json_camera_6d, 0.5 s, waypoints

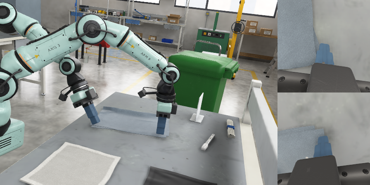R 81 142 989, -11 94 32, -11 31 -94, 0. L -165 106 999, 41 91 5, -44 25 -86, 0. Camera 1273, 11 -94 -32
{"right": {"position": [0.081, 0.142, 0.989], "rotation": [0.988, 0.137, -0.066, -0.106, 0.312, -0.944], "gripper": 0.000}, "left": {"position": [-0.165, 0.106, 0.999], "rotation": [0.797, -0.331, -0.505, -0.443, 0.246, -0.862], "gripper": 0.000}}

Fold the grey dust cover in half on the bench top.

{"right": {"position": [0.083, 0.159, 0.995], "rotation": [0.990, 0.134, -0.053, -0.093, 0.314, -0.945], "gripper": 0.000}, "left": {"position": [-0.166, 0.123, 1.000], "rotation": [0.798, -0.331, -0.504, -0.444, 0.244, -0.862], "gripper": 0.000}}
